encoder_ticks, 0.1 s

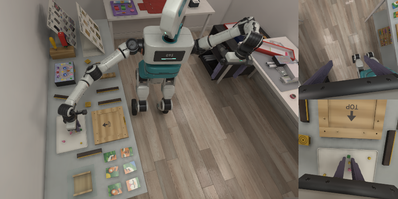R joints 61 57 -39 44 -119 96 -115, 485 -623 41, 0 0 -100, 100 5 0, 22. L joints -18 140 49 88 139 -106 35, 378 276 425, 0 0 -100, 0 -100 0, 128. Torso joints 308. Base. Camera 925 -304 1121, -50 15 -85, 11 99 10
2740,2702,1600,2551,695,3136,744,22,1844,3645,2601,3045,3627,837,2445,128,308,0,0,2048

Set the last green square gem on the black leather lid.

2709,2699,1601,2562,706,3112,756,25,1844,3645,2601,3045,3627,837,2445,128,308,0,0,2048
